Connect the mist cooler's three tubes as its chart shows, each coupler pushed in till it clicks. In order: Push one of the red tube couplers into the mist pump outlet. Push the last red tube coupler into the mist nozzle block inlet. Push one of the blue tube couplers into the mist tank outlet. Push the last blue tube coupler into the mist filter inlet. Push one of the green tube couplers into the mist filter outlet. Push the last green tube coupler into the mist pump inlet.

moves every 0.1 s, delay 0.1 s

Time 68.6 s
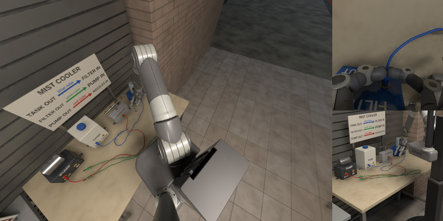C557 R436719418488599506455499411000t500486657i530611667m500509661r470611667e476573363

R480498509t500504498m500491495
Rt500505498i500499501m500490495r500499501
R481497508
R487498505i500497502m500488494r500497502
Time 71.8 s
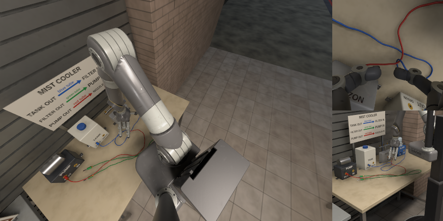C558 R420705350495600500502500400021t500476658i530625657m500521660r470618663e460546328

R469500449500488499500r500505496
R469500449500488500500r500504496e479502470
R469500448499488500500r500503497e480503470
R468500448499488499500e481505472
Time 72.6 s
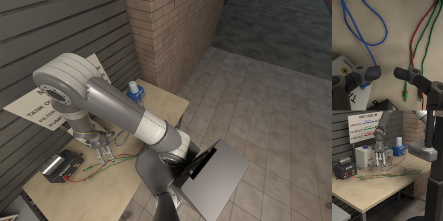C558 R392704303498600499538500408021t500476658i530625657m500521660r470625657e442549301

R461504455500489499500
R459506457500489499500
R461506461500489500500
R464505466500490500500
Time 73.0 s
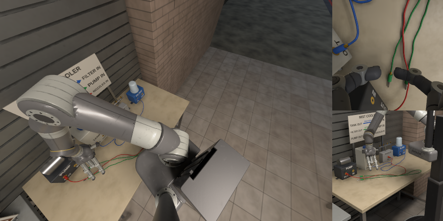C557 R373707281500600499556499417021t500476658i530625657m500521660r470625657e431560290

R473504475500493500500
R482503484500495501500
R492501492
hold
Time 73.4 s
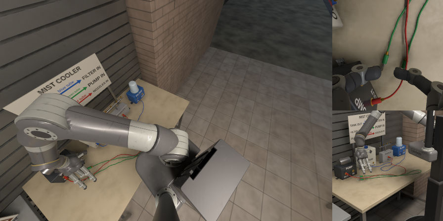C558 R362708271500600500564500423021t500476658i530625657m500521660r470625657e426566287

hold
R500500501
hold
hold
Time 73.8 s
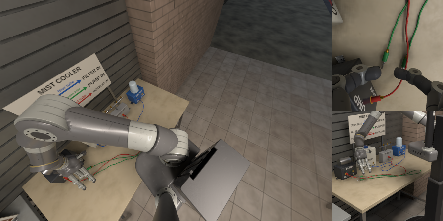C558 R362708271500600500564500423021t500476658i530625657m500521660r470625657e426566287

R502508501
R504519503e494509496
R506530505501501500500e490516496
R507537506501502500500e488521498
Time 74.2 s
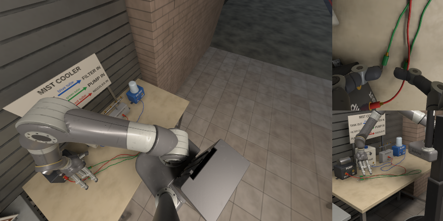C558 R363714271500600500564500423021t500476658i530625657m500521660r470625657e425568286

R505535505e488522499
R503528502e490519499
R501519500e494513499
R500512500e496509499
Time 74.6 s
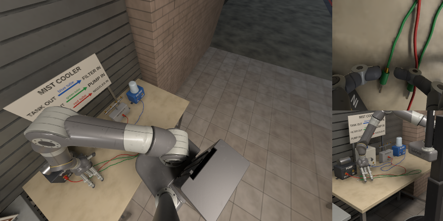C558 R365729273500600501563500422021t500476658i530625657m500521660r470625657e419579285

R500506500e498505500
Rt500504501m500496501e499502500
hold
Rt500504501m500496501
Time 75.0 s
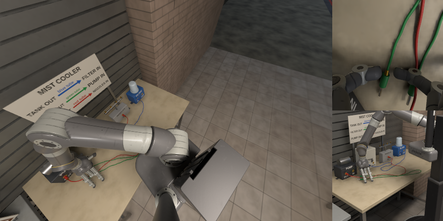C558 R364730273500600500563501422016t500479657i530625657m500519659r470625657e419580285

Rt500503501m500496501
Rt500503501m500496501
Rm500496501
R502504500t500503500m500496500
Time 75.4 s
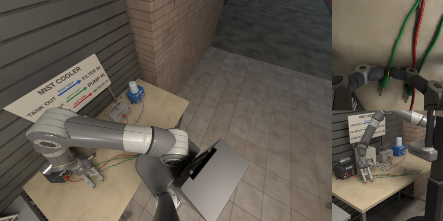C558 R364730273500600501563501422010t500482658i530625657m500515660r470625657e419579285

Rt500499500m500495500
Rt500500499m500498499r500499501
Rt500502499i500497502m500496498r500495504
Rt500505498i500493506m500493497r500493506
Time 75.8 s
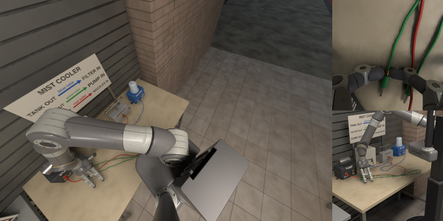C558 R364730273500600501563501422007t500482657i530624658m500512659r470623658e419580285

Ri500493506r500492506
Ri500492506r500492506
R500501501t500504499i500492506
R500500501i500492506m500495498r500492506
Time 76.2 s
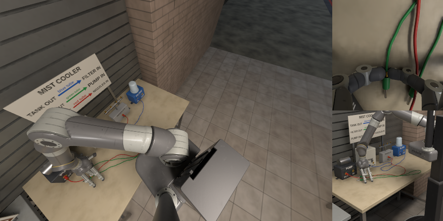C558 R365730273501600500563499422002t500484656i530620661m500510658r470619661e419580286

R500499502i500492506r500492506
R500498502t500504499
R499497502i500492506m500494498r500492506
R499494501i500492505r500492505
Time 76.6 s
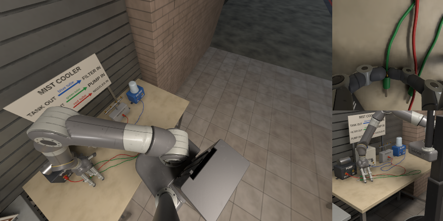C558 R365729273501600500563499422001t500485657i530616664m500510659r470616664e419579286

R500490501i500492505r500492505
R501487500i500492505r500492505
R500483500t500503499i500492505m500497498r500492505
R500482500t500502500m500497499
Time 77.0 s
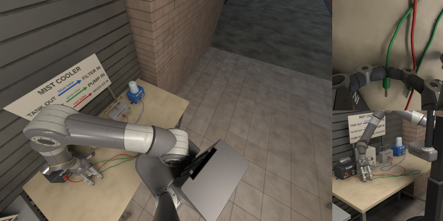C558 R365725273500600500563500422001t500485657i530606671m500510659r470606670e421576286

R500488500i500498501r500499501
Rt500502499i500502498r500502499
Ri500504497r500504498
hold
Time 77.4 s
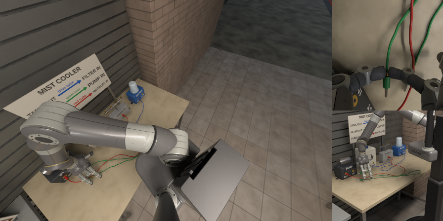C558 R365721273500600501563500422002t500485658i530604672m500510660r470604672e423572286

hold
R504491502500501500500t500503499i500502499m500495498r500501499
R510482504499502500500t500504498i500497502m500493497r500498501
R518477509499503499500t500505498i500494504r500495503
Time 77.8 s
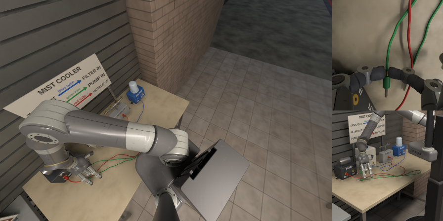C557 R367717274500600500562500421001t500485658i530606670m500510660r470606671e425568287

R526478515499505499500i500492504m500493496r500493504
R535482523498507498500i500493504r500494503e521473514
R544485529498509498500i500495502r500496502
R549487532497511498500t500505497m500492496r500496501
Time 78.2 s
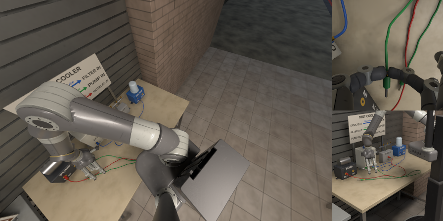C558 R382708283501600498553497415001t500485658i530597675m500510660r470599675e434556293

R549488533497511498500i500498501m500493496r500496501
R546490537497511498500t500506497m500491495
R543492541497511498500t500507496m500490494
R540495546497511497500t500505497i500499501m500493496r500499501
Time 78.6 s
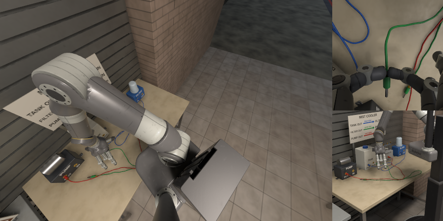C557 R400704297502600493539493408001t500486658i530596676m500510660r470595676e443549303

R536498549497512498500e522494533
R533500551497512498500i500499500e522497534
R531500551496512498500e524500535
R531500552496512499500
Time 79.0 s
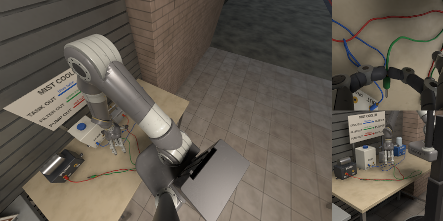C557 R416703319503599488522488403001t500486658i530594677m500510660r470594677e454545318

R531500552497512499500
R531500552497512499500
R531500552497512499500
R531500552497512500500
